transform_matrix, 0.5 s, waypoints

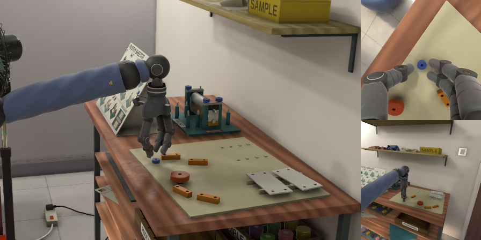R 443 -608 817, 0 0 -100, 100 -6 0, 28, tips 0 -26 176, 15 25 178, -15 24 178. Base. Camera -1007 -1558 1464, 82 49 -30, 52 -85 4
matrix: 0.061 0.998 -0.002 0.443 0.998 -0.061 0.002 -0.608 0.002 -0.002 -1.000 0.817; gripper: 0.028; thumb: 0.000 -0.026 0.176; index: 0.015 0.025 0.178; middle: -0.015 0.024 0.178
base: 0.000 0.000 0.000

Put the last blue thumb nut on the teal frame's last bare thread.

matrix: 0.063 0.998 -0.004 0.443 0.998 -0.063 0.000 -0.611 0.000 -0.004 -1.000 0.790; gripper: 0.027; thumb: 0.000 -0.025 0.177; index: 0.015 0.024 0.178; middle: -0.015 0.025 0.178
